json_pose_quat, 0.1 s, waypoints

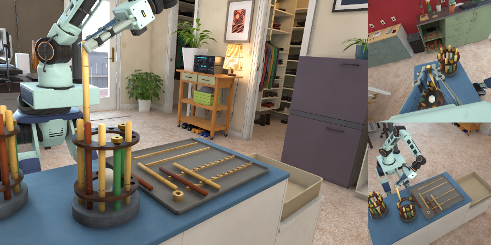R 567 -80 1135, 1 -82 -57, -100 -1 0, 15. Base. Camera 1232 -363 1131, -71 66 -25, 67 74 7
{"arm": {"position": [0.567, -0.080, 1.135], "rotation": [0.325, 0.631, -0.623, 0.328], "gripper": 0.015}, "base": [0.000, 0.000, 0.000]}

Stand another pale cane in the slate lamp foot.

{"arm": {"position": [0.567, -0.079, 1.130], "rotation": [0.322, 0.628, -0.628, 0.327], "gripper": 0.000}}
